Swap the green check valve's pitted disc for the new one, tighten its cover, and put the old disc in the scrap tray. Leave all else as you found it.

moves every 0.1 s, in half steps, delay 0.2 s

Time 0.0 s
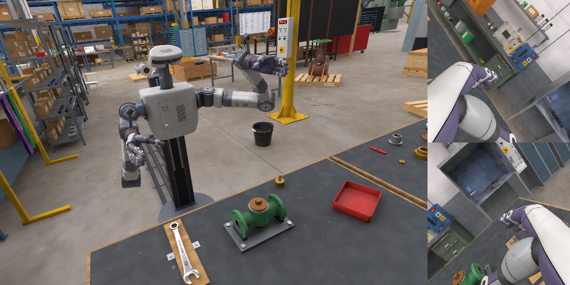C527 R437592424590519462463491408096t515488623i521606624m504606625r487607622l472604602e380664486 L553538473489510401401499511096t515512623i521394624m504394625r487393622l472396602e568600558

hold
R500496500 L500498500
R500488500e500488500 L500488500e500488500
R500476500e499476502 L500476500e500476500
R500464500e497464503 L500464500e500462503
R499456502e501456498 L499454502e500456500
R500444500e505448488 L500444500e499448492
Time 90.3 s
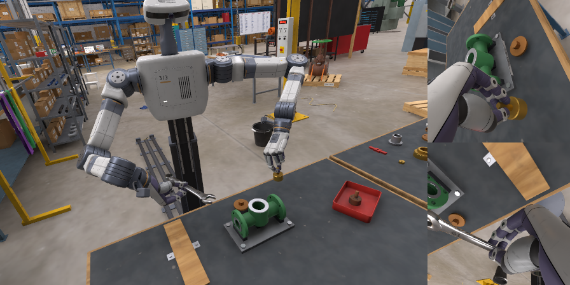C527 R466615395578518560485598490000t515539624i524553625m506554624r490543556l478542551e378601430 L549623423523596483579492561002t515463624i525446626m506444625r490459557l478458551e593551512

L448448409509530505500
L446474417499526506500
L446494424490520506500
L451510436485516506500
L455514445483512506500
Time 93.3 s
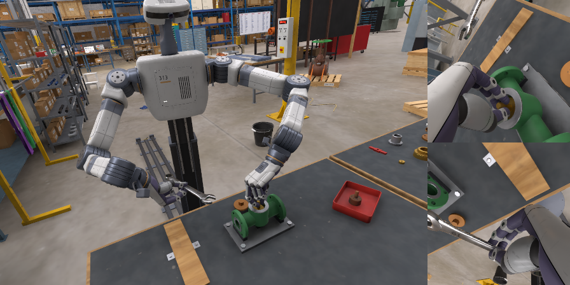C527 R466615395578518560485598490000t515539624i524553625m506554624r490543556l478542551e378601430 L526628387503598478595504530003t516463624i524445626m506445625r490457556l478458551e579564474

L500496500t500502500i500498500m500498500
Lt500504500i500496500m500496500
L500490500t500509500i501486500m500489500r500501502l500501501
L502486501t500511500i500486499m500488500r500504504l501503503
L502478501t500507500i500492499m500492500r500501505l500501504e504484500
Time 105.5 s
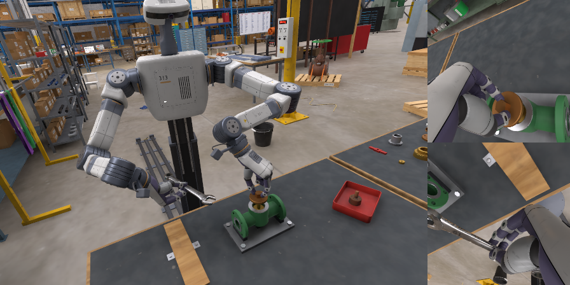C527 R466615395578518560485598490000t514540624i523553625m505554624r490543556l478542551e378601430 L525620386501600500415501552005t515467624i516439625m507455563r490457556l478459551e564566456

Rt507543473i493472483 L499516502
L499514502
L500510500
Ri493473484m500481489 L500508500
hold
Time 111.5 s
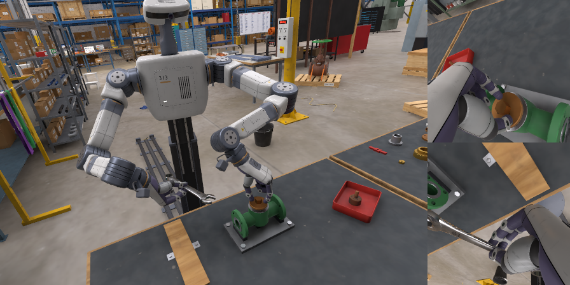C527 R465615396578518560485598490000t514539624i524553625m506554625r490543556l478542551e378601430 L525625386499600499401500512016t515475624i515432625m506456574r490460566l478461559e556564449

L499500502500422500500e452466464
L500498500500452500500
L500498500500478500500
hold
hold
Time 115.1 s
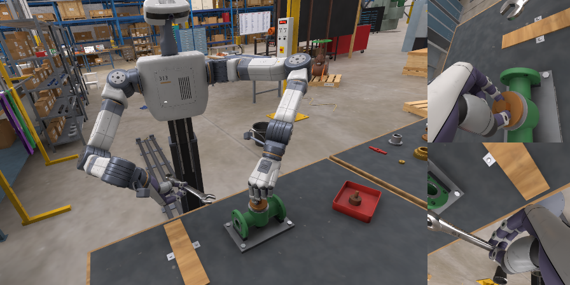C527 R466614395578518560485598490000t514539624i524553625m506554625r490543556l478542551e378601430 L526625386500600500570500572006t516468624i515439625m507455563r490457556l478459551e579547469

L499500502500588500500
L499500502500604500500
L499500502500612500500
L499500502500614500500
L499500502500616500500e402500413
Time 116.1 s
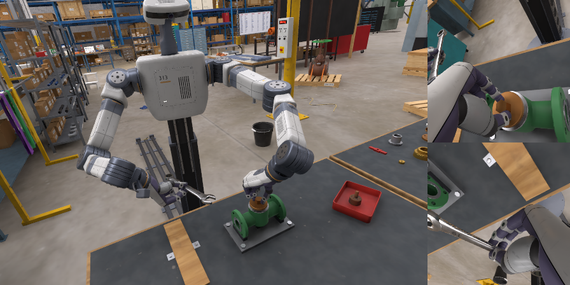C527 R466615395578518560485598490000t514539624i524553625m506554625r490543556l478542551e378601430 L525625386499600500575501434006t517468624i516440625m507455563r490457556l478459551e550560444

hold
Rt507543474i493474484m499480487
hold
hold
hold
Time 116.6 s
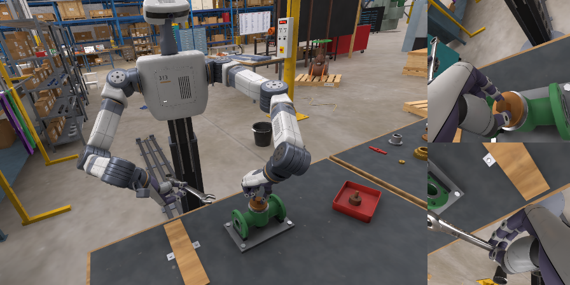C527 R465615395578518560485598490000t514539624i524553625m506554624r490543556l478542551e378601430 L525625386500600500573500432006t516468624i516440625m507455563r490457556l478459551e549560444

L502498501
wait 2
Lt499487497i502513496
L502498501500496500500t500496499i501504499
L502498501500478500500t500501500i500499500
L502500501500456500500t500504500i500497500
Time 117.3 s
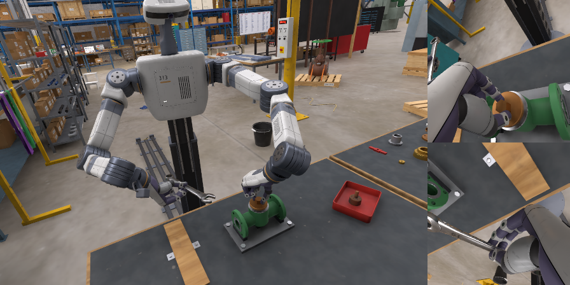C527 R465615395578518560485598490000t514539624i524552625m506554624r490543556l478542551e378601430 L525625386500600500573500432006t516468624i515439626m507455563r490457556l478459551e550559444

L502500501500424500500t500505500i499495500m500500501e574496553
L502500501500396500500t500506500i500494499m500499503r500500503l500501504
L501500503500378500500t499503500i499494499m500501506r500502506l500501503
Rt508543473i493475485 L499500502499376502500i500496500m500503506r500504505l501502506e591488592
L499498502497386501500m499502507r500502505
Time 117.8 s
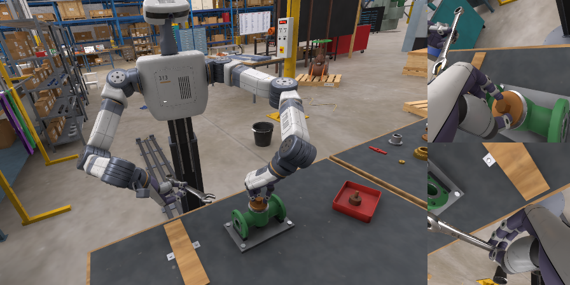C527 R465615395578518560485598490000t514539624i524552625m506554624r490543556l478542551e378601430 L526625386501600501599499484016t516474624i515433625m507454565r490457558l478459553e567559457

L497498501497402501500i500500501m500501504r500501504l501501504e550464558
L497498501497414501500i500502500m500500502e532450534
L498500499499424502500m500499502r500500502l500500501
L500500500499432502500
Re500498500 L499500502499436502500e505472507
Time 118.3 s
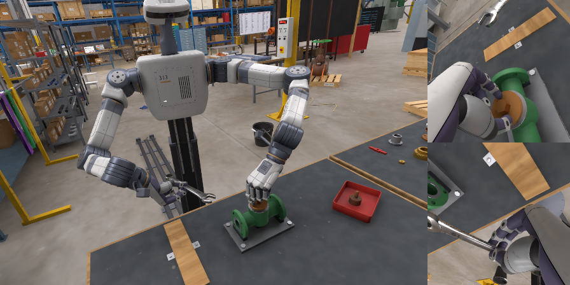C527 R465615396578518560485598490000t514539624i524552625m506554624r490543556l478542551e378601430 L526625386501600500575499566016t515475624i515431626m507457572r490460565l479461559e579550470

L499500502500438500500
Re502500501 L500500500500434500500e501506503
L499498497500432500500
L499498497499430502500
L501498498498420499500
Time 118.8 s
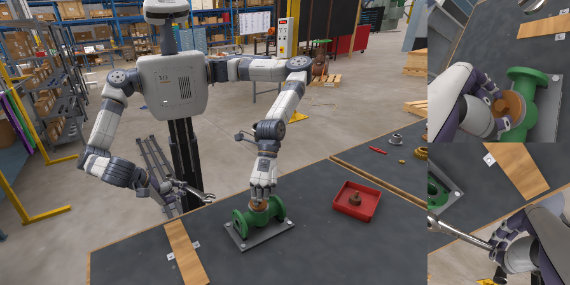C527 R465615396578518560485598490000t514539624i524552625m506554624r490543556l478542551e378601430 L526625387500600501529499596016t515475624i515431625m506456574r490460566l479461559e580548471

L501500498500400500500e471524461
L499500497500382500500
L497500496498374499500e436524425
L498500499501372498500
L500500500501372498500e417528424
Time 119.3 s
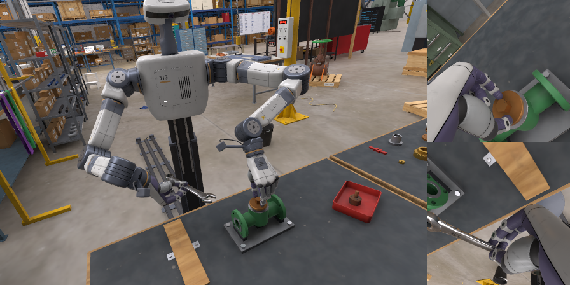C527 R466614396578518560485598490000t514539624i524552625m506554624r490543556l478542551e378601430 L526625386499600500460499592016t515475624i515431625m506456574r490460566l479461559e575553464

L499500502503372499500
L499502502503374499500e413520438
L498502503503384499500e421488444
L499500502503406499500e436474455
L500498500501438498500e458478472
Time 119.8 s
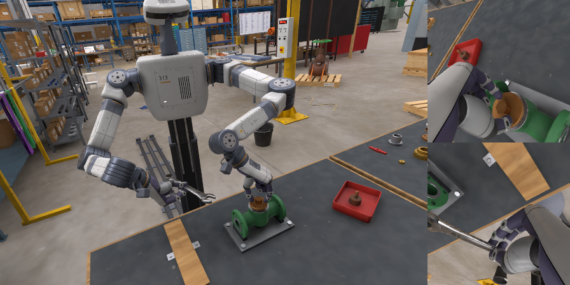C527 R466615396578518560485598490000t514539624i524552625m506554624r490543556l478542551e378601430 L526625386499600499400499507016t515475624i515431625m506456574r490460566l479461559e556560448

L500498500500470500500
L500498500
hold
hold
hold
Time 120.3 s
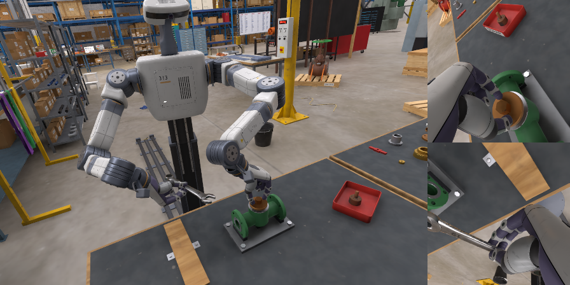C527 R465615395578518560485598490000t514539624i524552625m506554624r490543556l478542551e378601430 L526624386500600500408500460016t515475624i515431625m506456574r490460566l479461559e547556441

hold
hold
L500502500
hold
hold
hold
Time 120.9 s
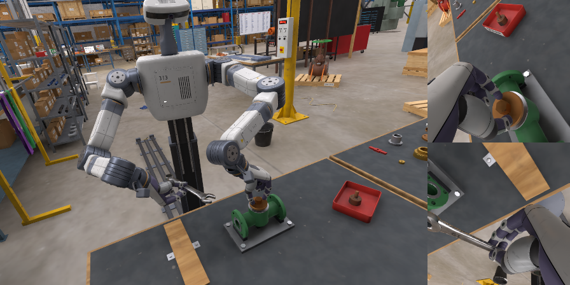C527 R465615395578518560485598490000t514539624i524552625m506554624r490543556l478542551e378601430 L526625386500600500408500460016t515475624i515431625m506456574r490460566l479461559e547556441

Lt500496500i500505500
L499500502500502500500
Rt509544473 Lt500496500i500505500
L500500500500504500500t500496500i500505500
L500500500500504500500t500496500i501505500
L500500500500504500500t500496500i501506500
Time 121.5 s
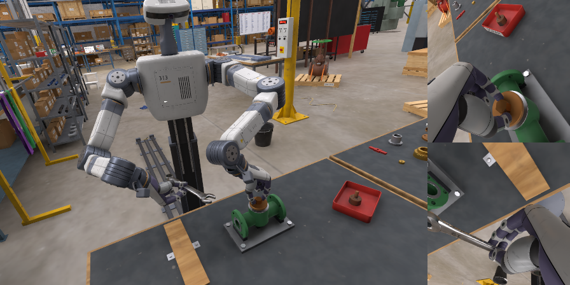C527 R465615396578518560485598490000t514539624i524553625m506554624r490543556l478542551e378601430 L525625386500600500408500461008t515470624i515437626m506456574r490460566l479461559e547556441

L498500499500504500500t500497499i501505498
L498500499500506500500t501490497i502511496m500500498r500499498l500499498
L498500499500522500500t502483494i503517493m500500497r500500497l501500497
L500500500500542500500i503519493m500500497r500500497l501499497
L501500498500576500500t501483494m500500497r500500497l501499498e541472521
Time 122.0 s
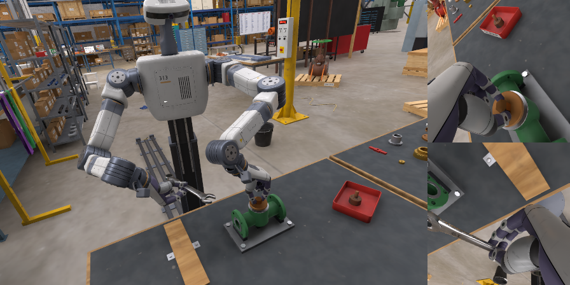C527 R466615395578518560485598490000t514539624i524553625m506554624r490543556l478542551e378601430 L525625386500600500405500468005t516468624i516439625m506456572r490460564l479461558e548555442

L501500498499606502500m500500497r500500497l501500498
L501500498499622502500m500500497r500500497l500500498e574462548
L500500500500624500500m500500497r500500497l500500498
L498500499500624500500e575466563
L498500499500626500500m500500497r500499498l500499498
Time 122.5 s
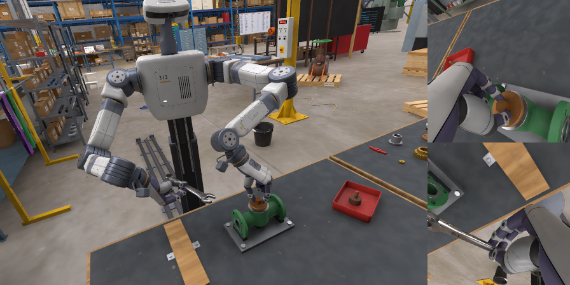C527 R466614396578518560485598490000t514539624i524553625m506554624r490543556l478542551e378601430 L526625386500600500414500551005t516467624i516439625m506456568r490460559l479460554e562548451

L498500499499626502500e568476575
L497500501499620502500m500500497r500499498l500499498
L497500501499602502500e533474544
L497500501500582500500e511464518
L496500503502570501500m500499499r499499499
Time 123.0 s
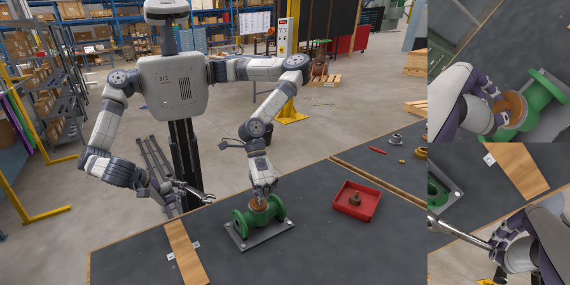C527 R466614395578518560485598490000t514539624i524553625m506554624r490543556l478542551e378602430 L526625386500600500499500600005t516467624i516439625m507456564r490459557l478459551e577542466

L496500503502564501500
L497500501499556502500
L497500501499550502500e502510501
L497500501500546500500e514546512
L497500501500548500500e518572517
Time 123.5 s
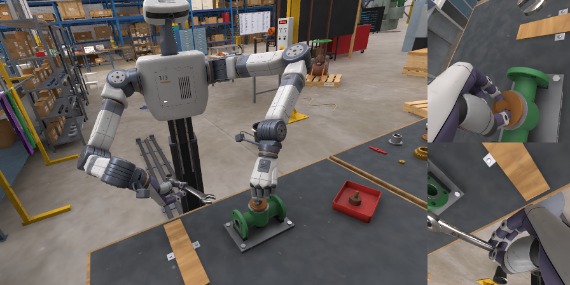C527 R466615395578518560485598490000t514539624i524553625m506554624r490543556l478542551e378602430 L526625386500600500549500587005t516467624i516439625m507455563r490458556l478459551e576535467

L497500501500550500500e512574516
L497500501500562500500e500584504
L497500501500576500500e487592495
L499500502500588500500
L499500502500604500500
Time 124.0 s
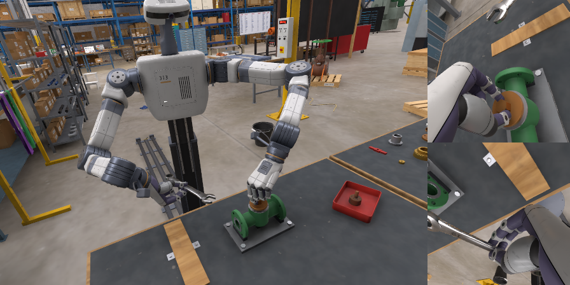C527 R466615395578518560485598490000t514539624i524553625m506554624r490543556l478542551e378601430 L526625386500600500584500554005t516467624i516439625m507455563r490458556l478459551e578555469

L499500502501616498500
L499500502501624498500
L498500503500622500500e397496406
L499500502500602500500
L501500503501576498500
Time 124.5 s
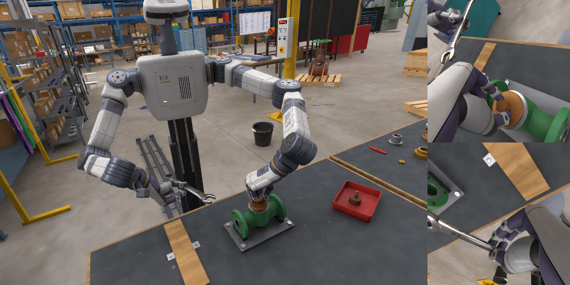C527 R466615395578518560485598490000t514539624i524553625m506554624r490543556l478542551e378601430 L525625386499600500592500461006t516468624i516439625m507455563r490458556l478459551e559561451

L501498503501544498500
hold
L502498501499504497500
hold
hold
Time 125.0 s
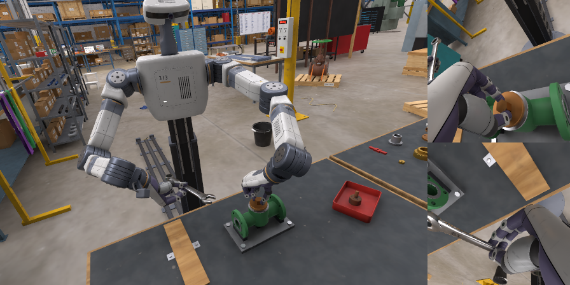C527 R466615395578518560485598490000t514539624i524553625m506554624r490543556l478542551e378601430 L525625386499600500573501431006t517468624i516440625m507455563r490458556l478459551e549561444

Lt499491497i501509497
L502500501501494498500t501500500i500501500
L502500501500480500500t500502500i500498500e521492512
L501500503500460500500t500504500i500496500
L502500501498430499500t500505500i500494500m500500502r500501502l500501501
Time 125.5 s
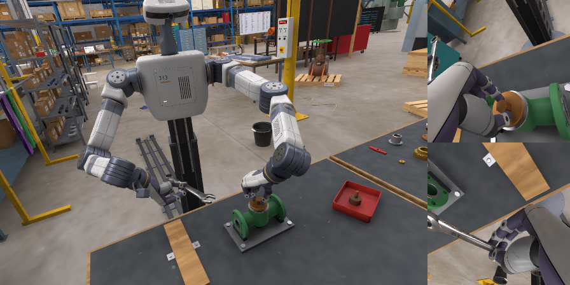C527 R465615395578518560485598490000t514539624i524553625m506554624r490543556l478542551e378601430 L525625386500600500575500434008t517470624i516439626m507455563r490458556l478459551e549561444

L502500501500404500500t499505500i500494500m500503504r500501506l501503503
L502500501500388500500t498502500i499496500m500502507r500500505l501502505e596498586
L502500501499386502500i499497500m500501507r500500503l500501503
L499500502497386501500i499498500m500499506r500500502l500500502
L497500501497390501500i499499500m500500502r500500502l500500502e560462568
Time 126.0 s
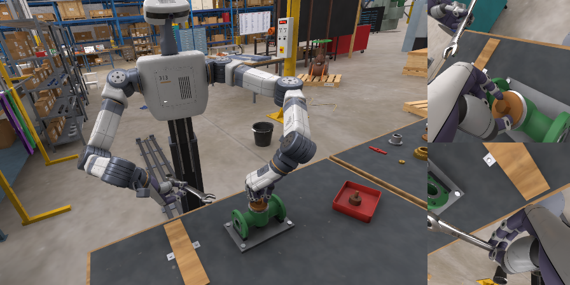C527 R466614396578518560485598490000t514539624i524553625m506554624r490543556l478542551e378601430 L526625386501600501600499508015t515475624i515432625m507457570r490459561l478461555e570560460

L498500499499406502500m500500502r500500502l501500502
L500500500499422502500m499500502r500500502l501500502
L500500500499434502500i500501500r500500502e512452511
L500500500500436500500m500499501l500500502e506460506
L499500502500438500500r500501501e505488507
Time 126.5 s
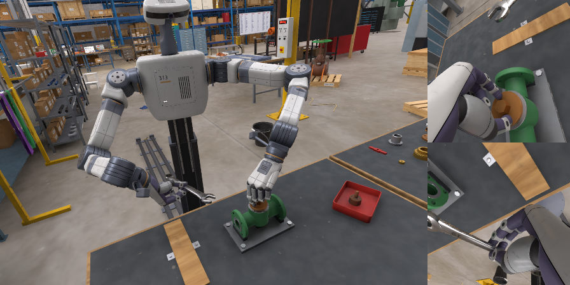C527 R465615396578518560485598490000t514539624i524553625m506554624r490543556l478542551e378602430 L526625386500600500566500575016t515475624i515431625m506457574r490459565l479461558e579550471

L497500501500438500500r500501501
L501500498500438500500
L501500498500428500500
L501500498500414500500
L499500497498402499500
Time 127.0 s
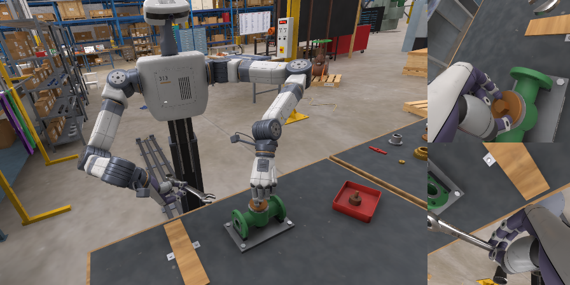C527 R466614396578518560485598490000t514539624i524553625m506554624r490543556l478542551e378602430 L525625387500600501517499598016t515475624i515431625m507456574r490460566l478461560e580550471

L499500497498392499500e459524447
L499500497500386500500
L501500498500384500500
L500500500501384498500e427526429
L500500500501384498500
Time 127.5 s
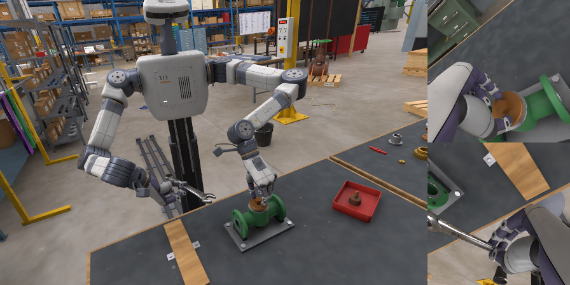C527 R465615396578518560485598490000t514539624i524553625m506554624r490543556l478542551e378601430 L526625386499600500432500574016t515475624i515431625m507456574r490460566l478461560e570557459

L498500499503384499500e420526439
L496502503503386499500e421510444
L496502503503390499500e425484446
L499500502501410498500e441470458
L500498500500436500500e462472474
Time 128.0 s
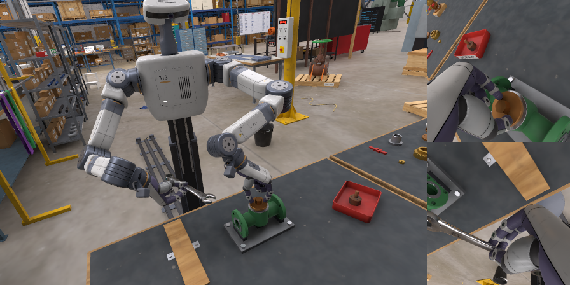C527 R466614395578518560485598490000t514539624i524553625m506554624r490543556l478542551e378601430 L525625386500600500400500494016t515475624i515432625m507456574r490460566l478461560e555561447

L502498501500466500500
hold
hold
L498500499
Lt500498500i500502500
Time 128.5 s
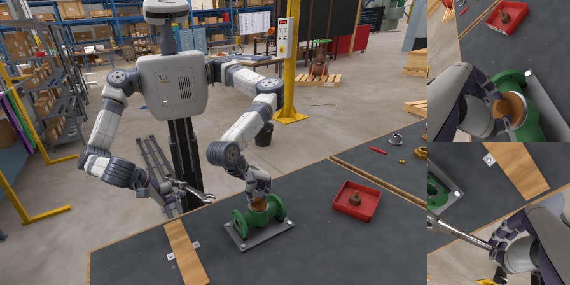C527 R466615396578518560485598490000t514539624i524553625m506554624r490543556l478542551e378601430 L526625386500600500410500457016t515475624i515432625m507456574r490460566l478461560e546557441

L498500499500502500500t500496500i500505500
L500500500t500496500
L502500501500504500500t500496500i500505500
L502500501500504500500t500496500i501505500
L500500500500504500500i501505500
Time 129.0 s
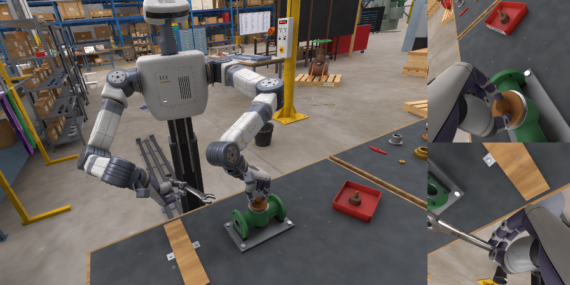C527 R465615395578518560485598490000t514539624i524553625m506554624r490543556l478542551e378601430 L525625386500600500409500458009t515470624i515436625m507456574r490460566l478461560e546557441

L500500500500504500500t500501500i500502500
L500500500500504500500t500493498i501508497m500500499r500500499l500499499
L500500500500504500500t501486496i502515495m500500497r500500497l501500497
L498500499500514500500t501482494i503518493l501499497
L498500499500532500500m500500497r500500497
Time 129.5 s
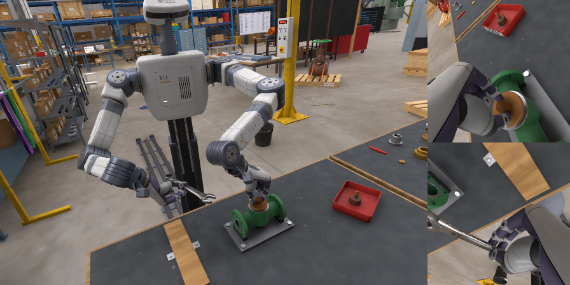C527 R466615396578518560485598490000t514539624i524553625m506554624r490543556l478542551e378601430 L526625386500600500408500461006t515468624i515439625m507456573r490460565l479461558e547556442

L500500500500560500500i503519493m500500497r500500497l501499498e534478517
L501500498499590502500m500500497l500500498
L501500498499608502500m500500497r500500497l500500498e565462539
L500500500500614500500
L498500499500614500500m500500497r500499497l500499498
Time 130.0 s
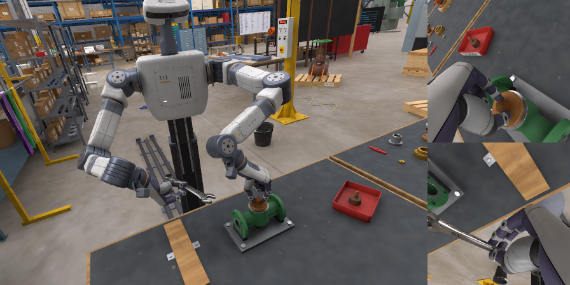C527 R465614396578518560485598490000t514539624i524553625m506554624r490543556l478542551e378601430 L526625386500600500402500518005t516468624i515439625m507456568r490460560l479460555e556551447

L498500499500614500500e570472560
L498500499500614500500m500500497r500499498l500499498
L497500501500614500500e562478565
Rt509544472i493476486m499480487 L497500501501612503500
L497500501501608503500m500499498r500499499l500499499e535470547
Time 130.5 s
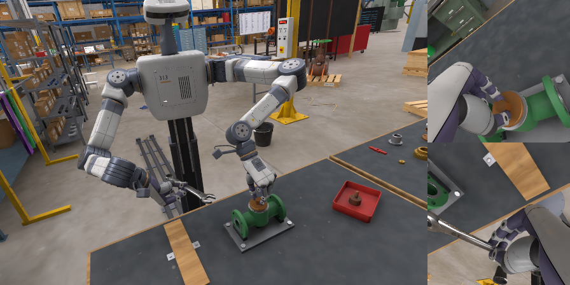C527 R466614396578518560485598490000t514539624i524553625m506554624r490543556l478542551e378601430 L526625386501600500460500592005t516468624i515439625m507456564r490459557l478459552e572545461

L496500503499592502500e518464526
L496500503499572502500
L496500503501554503500e493462496
L497500501502548501500
L497500501500546500500
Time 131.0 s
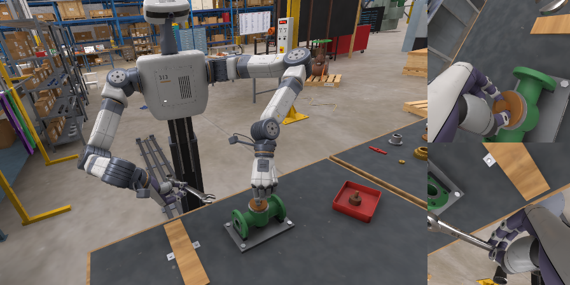C527 R466615395578518560485598490000t514539624i524552625m506554624r490543556l478542551e378601430 L526625386500600500527500596005t516467624i515439625m507455562r490458556l478458551e577538467

L497500501500546500500e508528507
Re500502500 L497500501500550500500e520568518
Re500500500 L499500502502552501500e517584519
L499500502502554501500e508580514
L497500501500562500500e494582499
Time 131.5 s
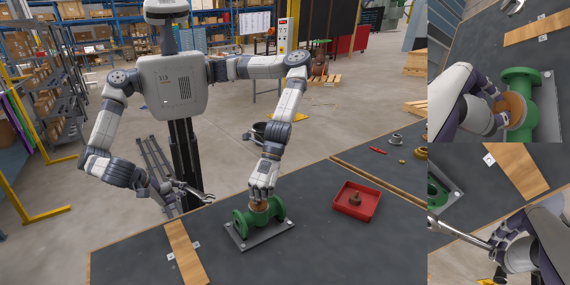C527 R466614395578518560485598490000t514539624i524552625m506554624r490543556l478542551e378601430 L526625386500600500567500574006t516468624i515439625m507455562r490458556l478458551e578544468

L499500502500580500500
L499500502500596500500
L499500502500608500500
L499500502500614500500
L499500502500616500500
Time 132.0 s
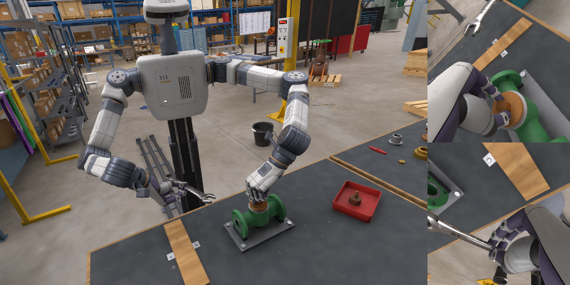C527 R466615395578518560485598490000t514539624i524552625m506554624r490543556l478542551e378601430 L525625386500600500599500513006t516468624i515439625m507455562r490458556l478458551e571559461

L501500503500610500500e403498419
L501500503501592498500
L501498503501566498500e436486455
L501498503501538498500
hold
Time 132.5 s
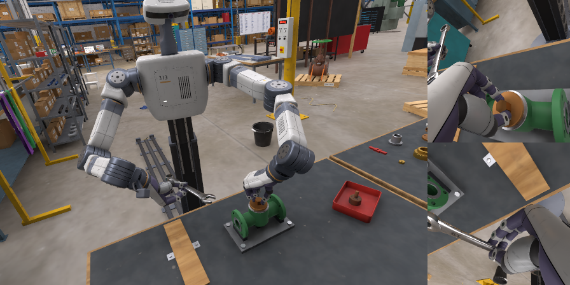C527 R465615395578518560485598490000t514539624i524552625m506554624r490543556l478542551e378601430 L525626386499600500580501440006t516468624i515440625m507455562r490458556l478458551e554560446

hold
hold
Lt499483495i503517494r499499499
L502500501499498497500t499492498i501508498r500499500
L502500501498494499500t500501500i500499500r500501500
L502500501498480499500t500502500i500498500r500501500
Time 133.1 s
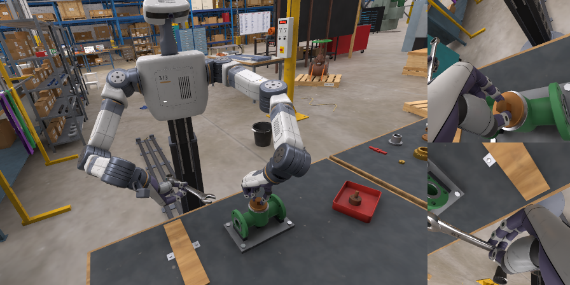C527 R465615395578518560485598490000t514539624i524552625m506554624r490543556l478542551e378601430 L525625386499600501573501431006t516469624i516440625m507455562r490457556l478458551e549559443

L502500501500460500500t500504500i500496500
L502500501500428500500t500506500i500494500m500501503r500501502l500501502e571498549
L502500501500400500500t500504500m500501504r500501506l500501503
L502500501500382500500t499502500i499496500m499501508l500501504
L499500502499380502500t499500500i499497500m499501507l501503504e590488589
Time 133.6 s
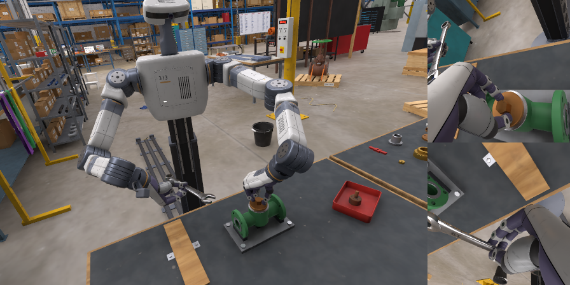C527 R465615395578518560485598490000t514539624i524552625m506554624r490543556l478542551e378602430 L525626386501600500592499462014t516474624i516435625m507456564r490459557l478459552e562559452

L499500502497388501500i499497500m500500506r500500502l501502504
L500500500497400501500m500501503r500500502l501501504e554454560
L498500499499412502500i499500500m500500502r500500502l501500502
L500500500499426502500i500501500m500500502r500500502l500500502
L498500499499436502500r500500502l500500501
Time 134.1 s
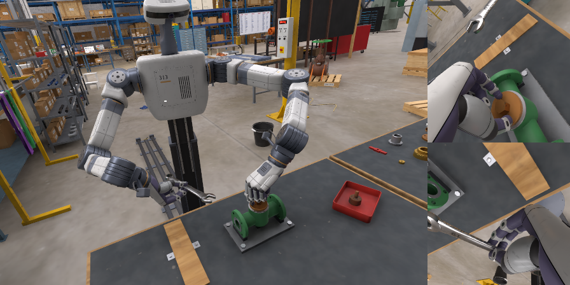C527 R465615396578518560485598490000t514539624i524552625m506554624r490543556l478542551e378602430 L526625386501600500585499552016t515475624i515430625m506457573r490459563l479461558e578552468

L500500500500440500500m500499501
L499500502500442500500e502474501
Re500500500 L497500501500440500500i500501500e503506506
Re502500501 L500500500500436500500e506538510
L501500498500436500500e502554508
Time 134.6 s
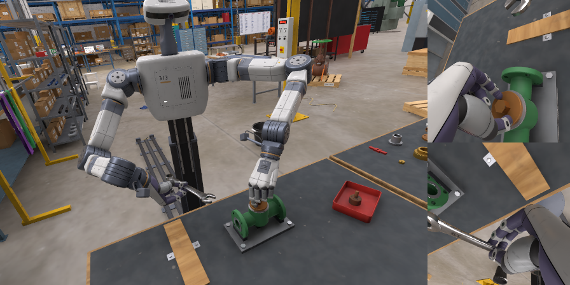C527 R465615396578518560485598490000t514539624i524552625m506554624r490543556l478542551e378602430 L525626387500600500546500589016t515475624i515431625m506456574r490459566l479461560e579545470

L502500497500424500500e493574501
L502500497500404500500
L501500498498386499500
L499500497498380499500
L498500499499390497500
